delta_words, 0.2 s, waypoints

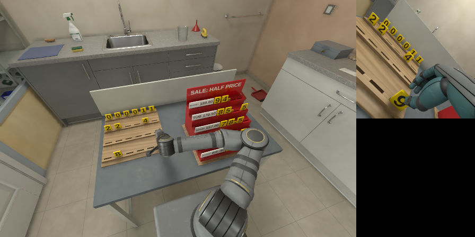R -98 623 447, -7 97 25, -28 -26 93, 16, tips 12 25 105, 18 53 105, 3 54 105. Base. Head -17 46. Camera 697, 0 72 70, 100 0 0

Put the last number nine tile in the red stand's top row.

R down 24 away 1 tipnear 1 close 16t501509500i500492500m500491500 B500500500 E500500
